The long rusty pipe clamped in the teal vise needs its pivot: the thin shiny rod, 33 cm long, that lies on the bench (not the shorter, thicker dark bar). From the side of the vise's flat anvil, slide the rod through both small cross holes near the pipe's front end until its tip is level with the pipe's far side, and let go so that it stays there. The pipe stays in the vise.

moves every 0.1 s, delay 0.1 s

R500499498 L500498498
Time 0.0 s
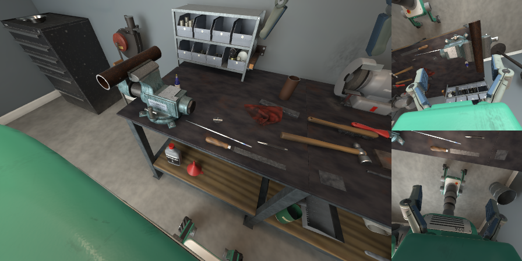C548 R544519307500600500588500452116e581459230 L443495368500600500412500548116e469458288

Le494498501
Le486494498
Le480492496
Le478492496
R503498497 L502500498500501500460e480493497
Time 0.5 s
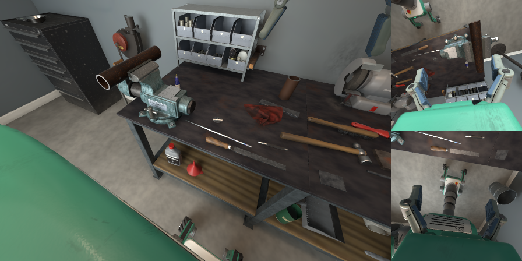C548 R544519307500600500588500452116e581459230 L443495368500600500412500548116e464455286

R513495492 L509508497500504503460e495497497
R525493485 L518517495499508506460
R534492479 L527524492498511510460
R538491477 L531529491497513511460e524507496
R537490477 L532532491497514512460
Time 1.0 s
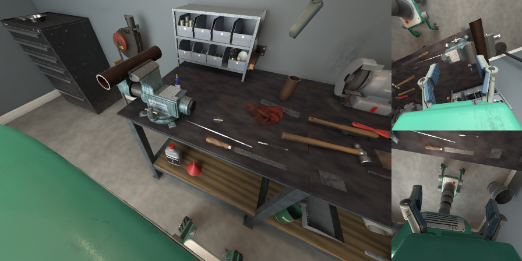C548 R555517301500600500588500452116e588457224 L451503366490599498419493559076e465454282

R534490479 L531534492497515512460
R529492482e520502483 L530534492497515512467e524510498
R523494485 L530534492496515511500e512506501
R513496491 L530534493497515511500e503503504
L530534493497515511500e501503508
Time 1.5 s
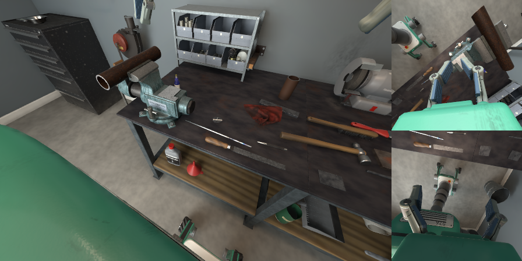C548 R570513293500600500588500452116e598457213 L467522363468595497441483579021e476458281

L530533493497515511500e502505513
R498498500 L530533493497515511500e503507517
L530534493497515511500e504510521
L530534493497515511500e506512524
L531534493497515512500e509516527
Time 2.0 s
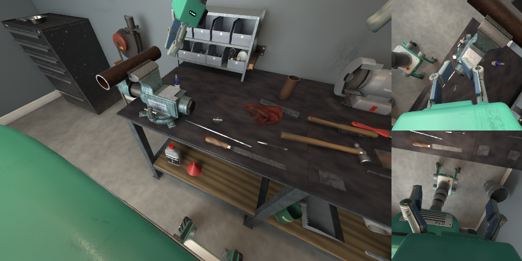C548 R570513293500600500588500452116e598457212 L484540360448586503469478593021e477461286

L531534493497515511500e511520530
L531534493497515511500e512524531
L531534493497515511500e518528528
L530534494497515511500e521532526
L530534493497515511500e522535525
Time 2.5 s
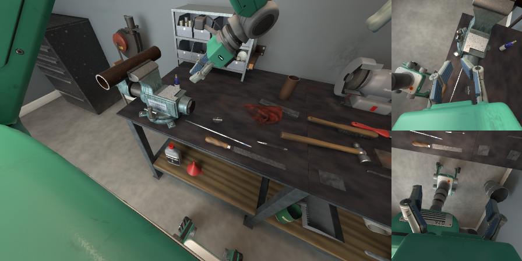C548 R570513293500600500588500452116e598457212 L501559357433573514500481598021e483471300

L530534493497515512500e523539524
L529534494497515512500e523543524
L527535495497515511500e523544518
L523536496497515511500e523545513
L518538496497514511500e522546510
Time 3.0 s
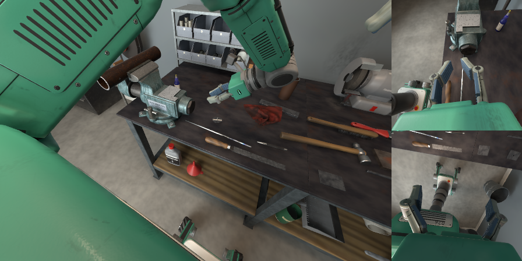C548 R570513293500600500588500452116e598457212 L516578355425559530530491595020e494491311

L513541498497513509500e519547511
L508548500498509506500e513549513
L502551502499505503500e511549511
L496550504500503502500e509545507
L493545504500502501500e503538507
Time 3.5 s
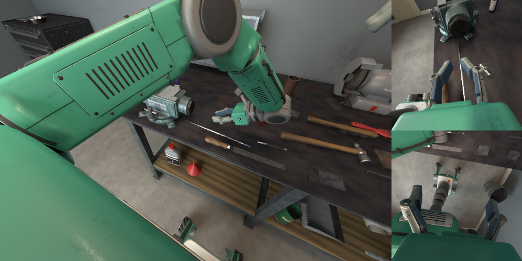C548 R570513293500600500588500452116e598457212 L522602355423551539545500589020e502515317

L492535503500502500500e497532511
L493525503e496526510
L495513502500501500500e497515505
Le500505500
hold
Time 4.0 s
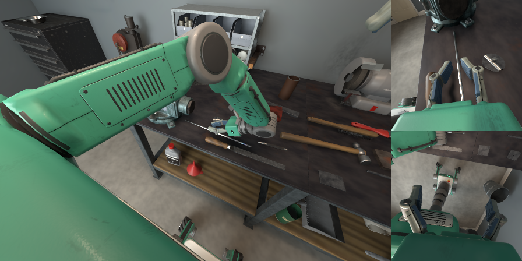C548 R570513293500600500588500452116e598457212 L519617357424550541547500588020e502529321

hold
hold
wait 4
R497497499 L498498499
hold
L498498499
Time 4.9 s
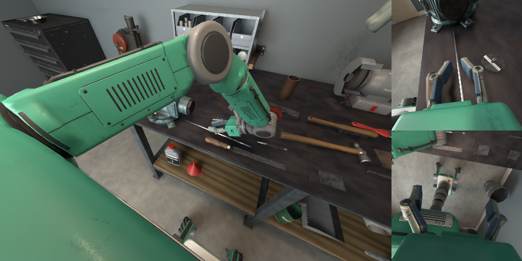C548 R570513292500600500588500452116e598457212 L519617357424550541548500588021e502529320

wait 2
L498499500
L498501500
L498504500
L498505500
L498504500
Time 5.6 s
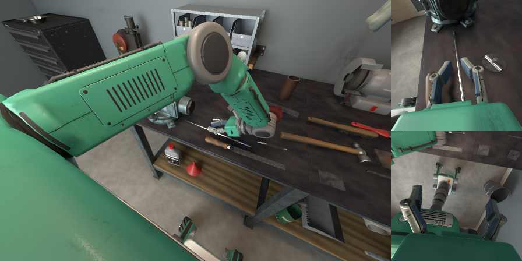C548 R570513292500600500588500452116e598457212 L519618357424550541547500588020e502529321

L499504500
L499504499
L498503499
L498502500
L499502500
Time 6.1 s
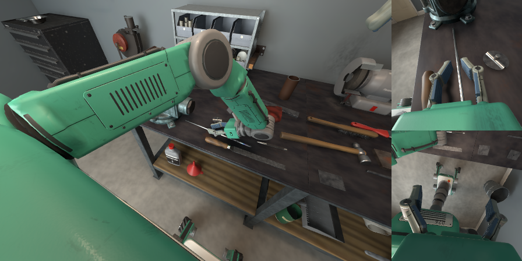C548 R570513292500600500588500452116e598457212 L519620357424550541547500588021e502532320

L499502500
L499502499
L498503499
L498504499
L499499500
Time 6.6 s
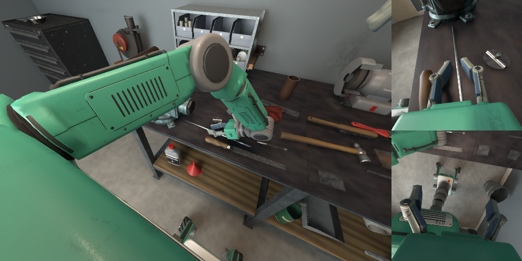C548 R570513292500600500588500452116e598457212 L519622357424550541547500588021e503533320

hold
hold
L498499499
hold
hold
L498500499500500499490
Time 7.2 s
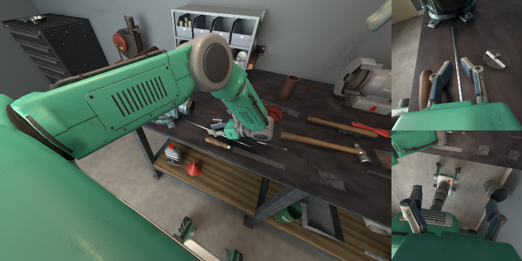C548 R570513293500600500588500452116e598457212 L519622357424550541548500588020e503533320

L498501499500500499490
L498501499500500500490
hold
L499501500500500500494
L499500500500500499495
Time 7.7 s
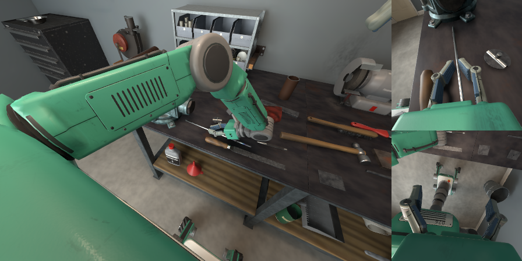C548 R570513293500600500588500452116e598457212 L518622357424550541548500588010e503533320

L499500500500500499495
hold
hold
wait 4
L505498496
L512495492
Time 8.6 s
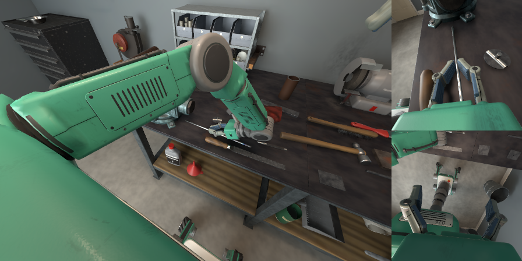C548 R570513293500600500588500452116e598457212 L519622357424550541547500588006e503533320

L520490487
L524485484
L521476480
L514467476500499500500e505483492
L502458475
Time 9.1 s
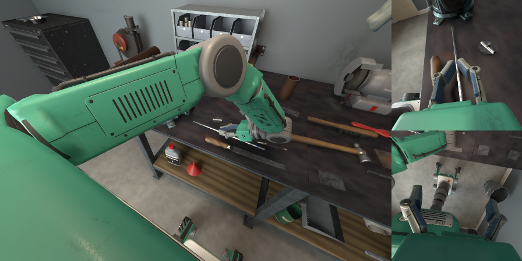C548 R570513292500600500588500452116e598457212 L529614349424550541548500588006e508532314

L490454476499498499500
L480451480
L475452483500497500500e481453503
L469454490e476457506
L464457498499498500500
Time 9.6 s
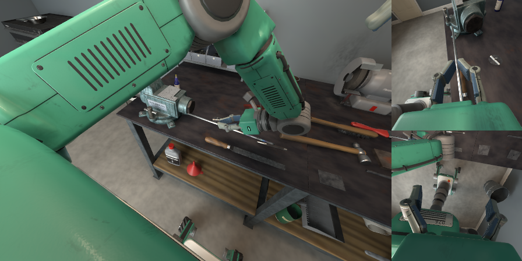C548 R570513293500600500588500452116e598457212 L523591338423551539545500589006e502508314

L459461504499498500500
L456464509
L454468513e462469510
L453470516500498500500e459473511
L453472517e458476509
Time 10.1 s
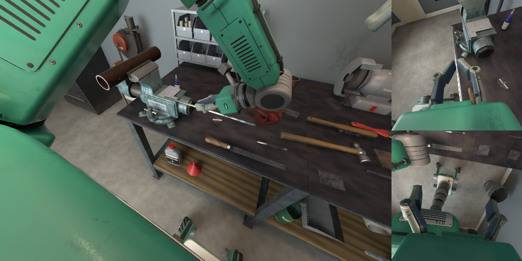C548 R570513293500600500588500452116e598457212 L502573342423551538544500590006e484487316

L453472517e458477505
L453472517e457478503
L453472517e456480502
L455474516500499501500e456483500
L458475515e459486498
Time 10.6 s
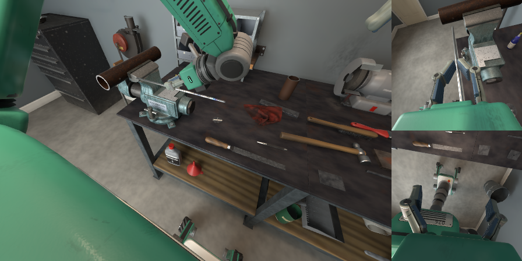C548 R570513293500600500588500452116e598457212 L478559350423552537543500590006e461474318

L464478513500499500500
L470480511
L476484508
L482488506
L491493502
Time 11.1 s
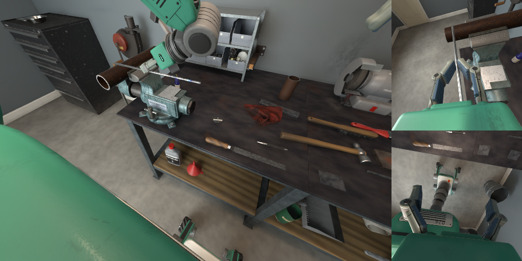C548 R570513293500600500588500452116e599457212 L461550356423552536542500591006e443467315

hold
hold
L501498499
hold
hold
hold
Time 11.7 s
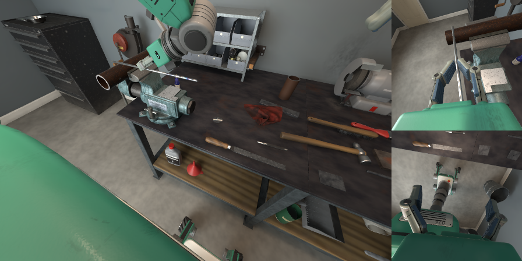C548 R570513293500600500588500452116e598457212 L460549357422552536542500591006e441466314

L500498498
hold
L501498497
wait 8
L502512501e507510511
L504526503e514516518
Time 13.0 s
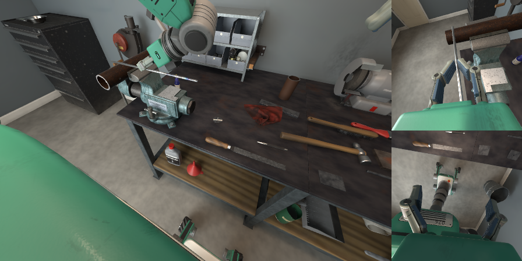C548 R570513293500600500588500452116e598457212 L460549357422552536542500591006e441466314

L505534505e519520520
L504532504500501501500e518519517
L500525503
L497515503
L495508502
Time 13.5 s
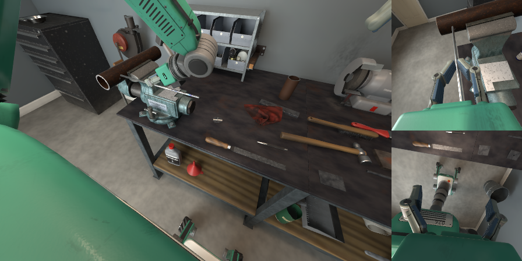C548 R570513293500600500588500452116e598457212 L461564359422551536542501591006e448475323

L495503501
L497500500
hold
hold
hold
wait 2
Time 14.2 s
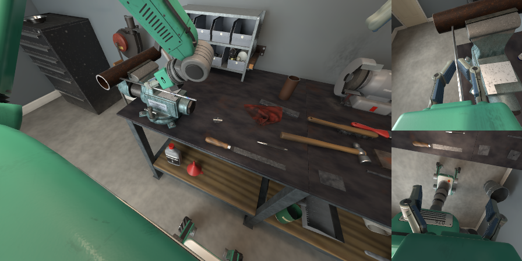C548 R570513293500600500588500452116e598457212 L460567360422551536542501591006e448476324

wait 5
L499499499
L498499500
L498499500
L498498500
L498499499
L498499499
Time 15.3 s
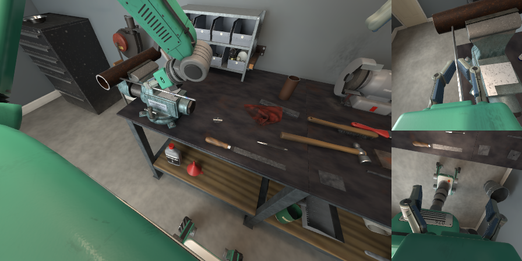C548 R570513293500600500588500452116e598457212 L459567361422551536542501591006e447476324

L498499499
L498499500
hold
L498499500
L496498500
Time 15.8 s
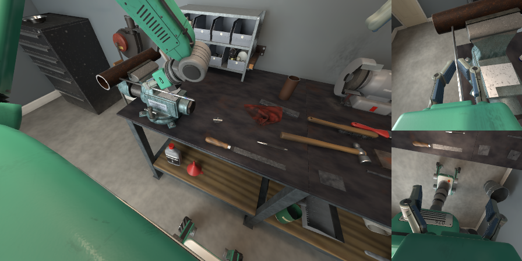C548 R570513293500600500588500452116e598457212 L458568361422551536542501591006e447476324

L495498501
L495497501
L495497501
L495498501
L495498501
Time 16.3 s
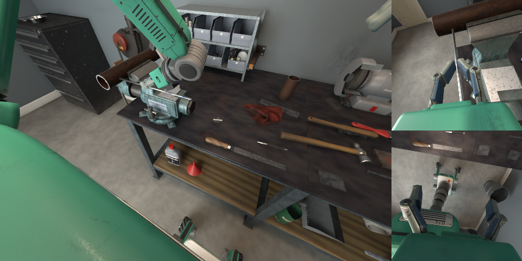C548 R570513293500600500588500452116e598457212 L455568362422551536542501591006e445476324

L496498501e495503503
L496498501
L495498501
L495497501
L495498501
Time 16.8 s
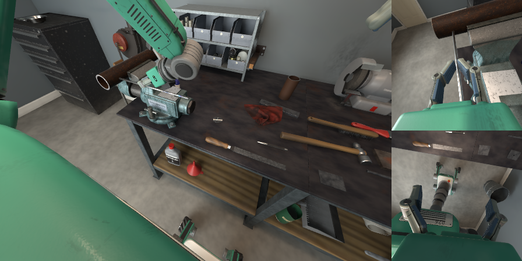C548 R570512293500600500588500452116e598457212 L453568364422551536542501591006e442476325

L495498501
L495498501
L495498501
L495498501
L495498501
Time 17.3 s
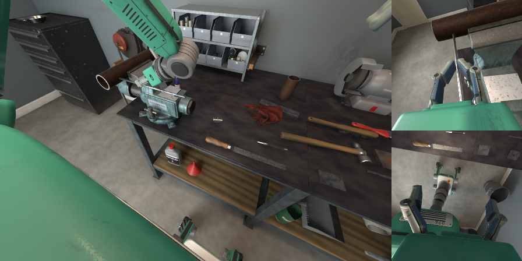C548 R570512293500600500588500452116e598457212 L450568365422551536542501591006e440476324

L496498501
L496498501
L495498501
L495498501
L497498500
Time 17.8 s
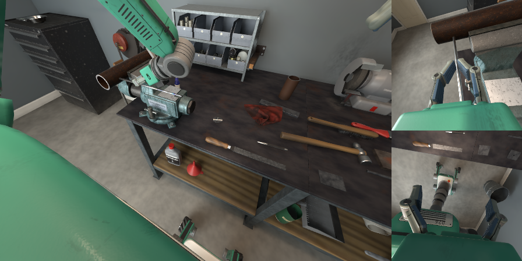C548 R570512293500600500588500452116e598457212 L447568366422551536542501591006e438476324

L498498500
L498498500
hold
L498497499
L498497500
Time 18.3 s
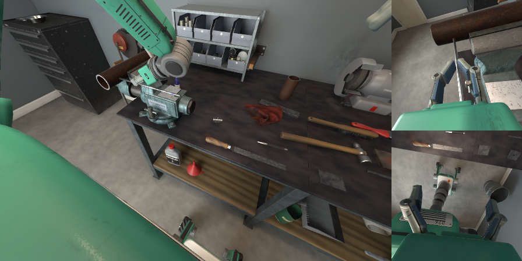C548 R570512293500600500588500452116e599457212 L446568367422551536542501591006e437476324

L497498500
L498498500
L499498499e497503503
hold
hold
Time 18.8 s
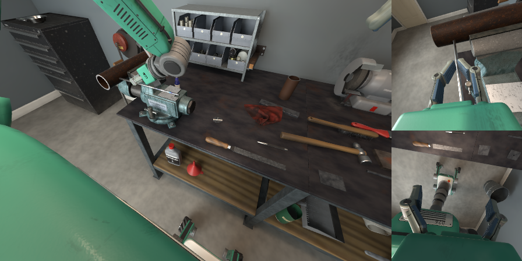C548 R570512293500600500588500452116e598457212 L445568368422551536542501591006e436476324

hold
L501498498500500500528
hold
hold
hold
hold
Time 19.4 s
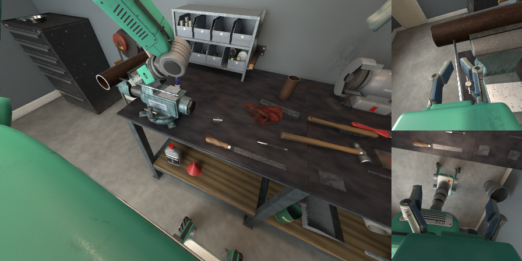C548 R570512293500600500588500452116e599457212 L445568367422551536542501591029e435476325

hold
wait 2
L501495498
L502487498
L504477497
L508467494
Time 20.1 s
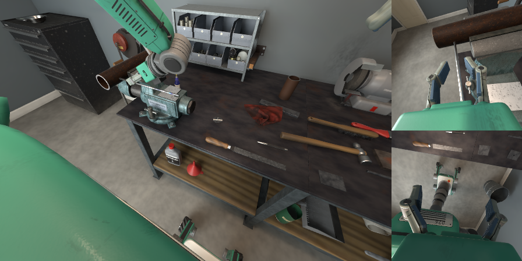C548 R570512293500600500588500452116e599457212 L445565367422551536542501591035e435475323

L514460491e498484484
L519456489e500484483
L521458489e504486483
L519464490e506488485
L513474492e505492490
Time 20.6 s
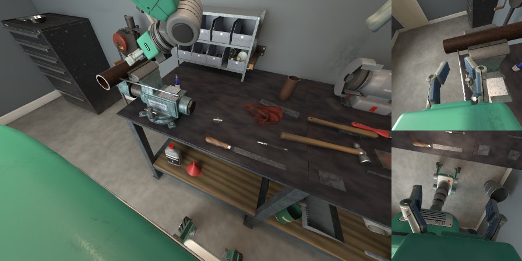C548 R570512293500600500588500452116e599457212 L454545363422552536543501590035e434466314

L506486496
hold
L500499499
hold
hold
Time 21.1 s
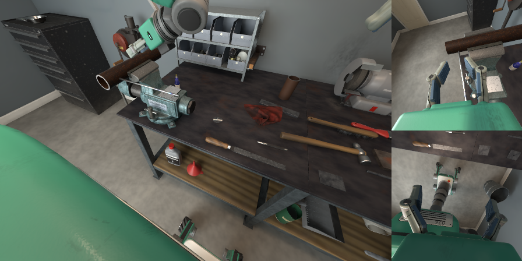C548 R570513293500600500588500452116e598457212 L456540362422551536542501591035e435464311

hold
hold
hold
hold
hold
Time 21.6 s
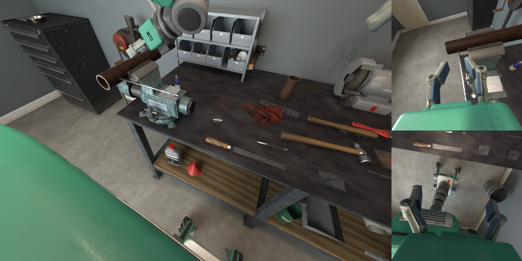C548 R570513293500600500588500452116e598457212 L456540362422551536542501591035e435464311

hold
hold
hold
hold
hold
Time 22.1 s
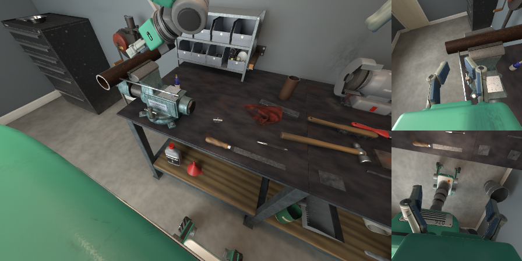C548 R570513293500600500588500452116e598457212 L456540362422551536542501591035e435464311

done
